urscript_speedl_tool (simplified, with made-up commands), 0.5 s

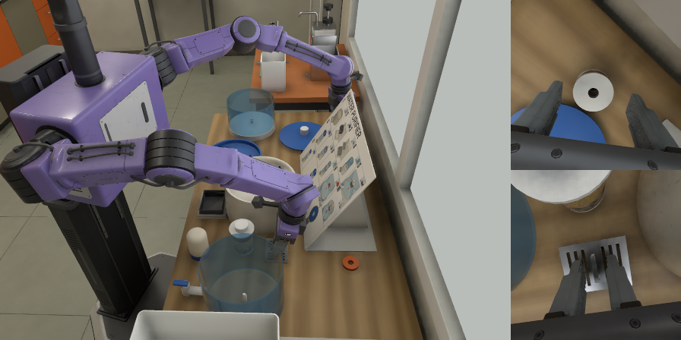R 20 830 682, -26 97 2, 9 0 100, 28. L 282 778 1226, 14 99 7, 44 0 -90, 78. Base. Camera 850, -3 63 77, 100 5 0

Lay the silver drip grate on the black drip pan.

right: speedl(in_tool([0.004, -0.001, -0.013, 0.00, 0.00, -0.02]), a=5)
right: rq_move(255)
left: speedl(in_tool([0.000, 0.000, 0.000, 0.00, 0.00, 0.00]), a=5)
left: rq_move(43)
set_base([0.000, 0.000, 0.000])
